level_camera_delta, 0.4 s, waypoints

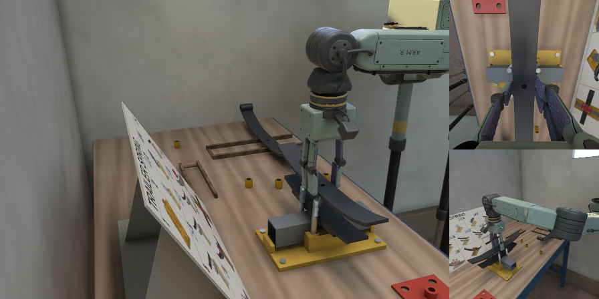R 175 375 729, 0 100 1, -96 0 -28, 41. Base. Camera 515, -1 39 92, 100 3 0

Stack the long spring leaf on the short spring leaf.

R501507500500500500490 B500500500
